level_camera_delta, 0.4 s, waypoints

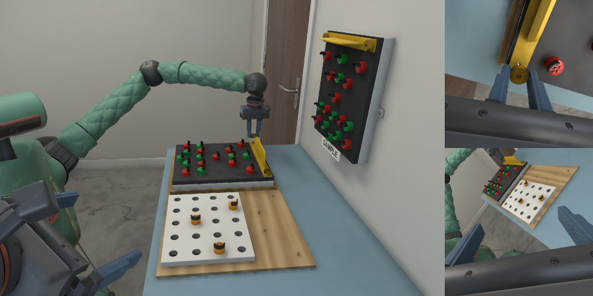R -156 250 305, 34 40 85, 78 37 -49, 110. L 131 462 1160, 0 100 0, -98 0 -20, 26. Base. Camera 561, 0 41 91, 100 -1 0

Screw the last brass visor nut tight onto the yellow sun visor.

R500500500500500500500 L500523500500500500494 B500500500
